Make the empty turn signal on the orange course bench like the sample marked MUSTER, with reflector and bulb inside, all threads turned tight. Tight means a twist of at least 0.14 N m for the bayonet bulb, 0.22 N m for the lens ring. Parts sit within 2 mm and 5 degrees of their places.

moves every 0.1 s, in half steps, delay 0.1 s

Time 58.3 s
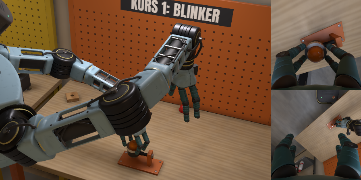C533 R538661475500600500449500586112t519434631i519566631m481566631r481434631e498619411 L506746524500600500579500438051t519534631i519467631m481467631r481533631e436669548

L496498501500352500500
L497498500500352500500
L496498498500352500500
L496498498500352500500
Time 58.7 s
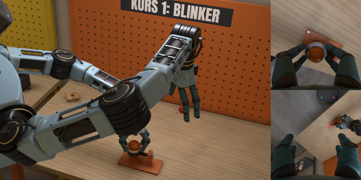C533 R538661475500600500449500586112t519434631i519566631m481566631r481434631e498619411 L506746524500600500599500517051t519534631i519467631m481467631r481533631e436670548

L496498501500360500500t500495500i500505500m500505500r500495500
L496498501500398500500
L496498501500446500500t500495500
L496500501500492500500t500499500i500501500m500501500r500499500
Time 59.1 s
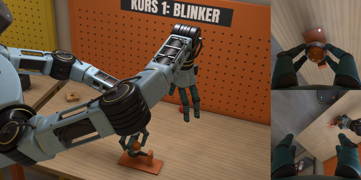C533 R538661475500600500449500586112t519434631i519566631m481566631r481434631e498619411 L506746524500600500560500580046t519531631i519469631m481469631r481531631e435670548

L496500501500524500500t500495499i500508499m500507499r500493499
L497500500500566500500t500491497i500514497m500514497r500486497
L497498500500604500500t500489497i500517496m500517496r500482496
L497498500500630500500
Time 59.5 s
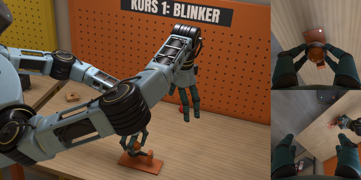C533 R538661475500600500449500586112t519434631i519566631m481566631r481434631e498619411 L506746524500600500564500577043t519530631i519470631m481470631r481530631e436670548

L497498500500642500500
L497498500499646499500r500484496
L496498501499648499500i500516496
L496498501499648499500
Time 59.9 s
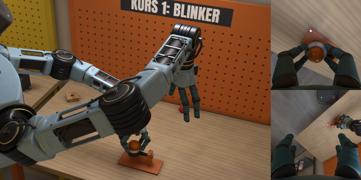C533 R538661475500600500449500586112t519434631i519566631m481566631r481434631e498619411 L506747524499600500599501513042t519529630i519471631m481471631r481529631e436670548

L497498500501648499500
L497498500501648499500
L497498500500648500500
L497498500500648500500
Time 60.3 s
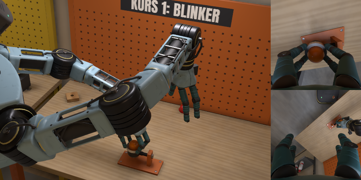C533 R538661475500600500449500586112t519434631i519566631m481566631r481434631e498619411 L506747524500600500577500436042t519529630i519471631m481471631r481529631e436669548

L497498500500648500500
L497498500499648499500
L496498501499648499500
L497498500499648499500
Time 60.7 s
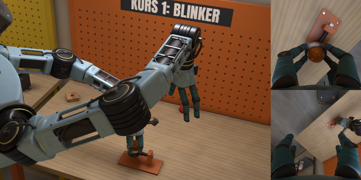C533 R538661475500600500449500586112t519434631i519566631m481566631r481434631e498619411 L506747524500600501504501400042t519529630i519471631m481471631r481529631e436668548

L497498500500648500500
L497498500500648500500
L497498500500648500500
L497498500500648500500
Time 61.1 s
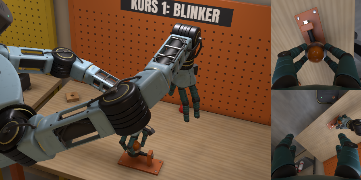C533 R537661475500600500449500586112t519434631i519566631m481566631r481434631e498619411 L506747524500600500429500429042t519529630i519471631m481471631r481529631e436668548

L497498500500640500500
L497498500499602501500
L497498500499558501500
hold
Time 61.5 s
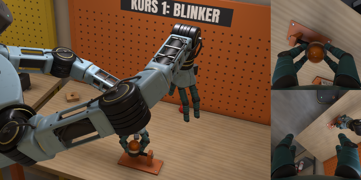C533 R537661475500600500449500586112t519434631i519566631m481566631r481434631e498619411 L506747524500600500400500498042t519529630i519471631m481471631r481529631e436668548

hold
hold
hold
L497498500500502500500t499495500i500508499m500508499r500492499
Lt500499500i500501500m500499500r500501500
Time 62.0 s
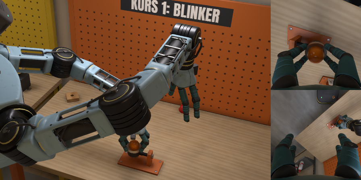C533 R537661475500600500449500586112t519434631i519566631m481566631r481434631e498619411 L506747524500600500400500508042t519529630i519471631m481471631r481529631e436668548

L497498500500490500500t500502500i500498500m500498500r500502500
L497498500500470500500t500503500i500497500m500497500r500503500
L494498500500434500500
L494498500500398500500i500498500
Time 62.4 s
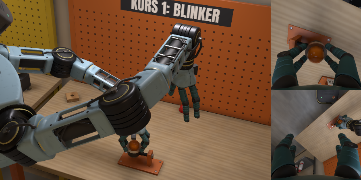C533 R537661475500600500449500586112t519434631i519566631m481566631r481434631e498619411 L506747524500600500400500503047t519532631i519469631m481468631r481532631e436668548

L496498501500374500500m500499500
L496500501500362500500m500499500
L497500500500358500500t500501500
L497500500501356499500i500499500m500499500r500501500
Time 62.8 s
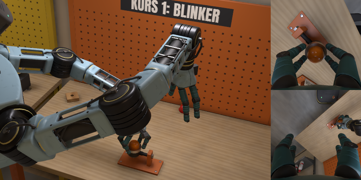C533 R538661475500600500449500586112t519434631i519566631m481566631r481434631e498619411 L506747524500600500417500445049t519533631i519467631m481467631r481533631e436668548

L497498500501358499500
L496498501501358499500t499501500
L496498501500358500500
L496498501500356500500
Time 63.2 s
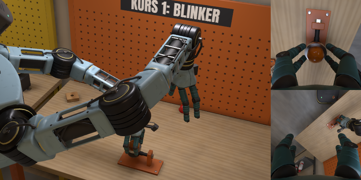C533 R538661475500600500449500586112t519434631i519566631m481566631r481434631e498619411 L506747524500600500482500402051t519534631i519467631m481467631r481533631e436668548

L497498500500356500500
L497498500500356500500
L497498500500358500500
L496498501500358500500
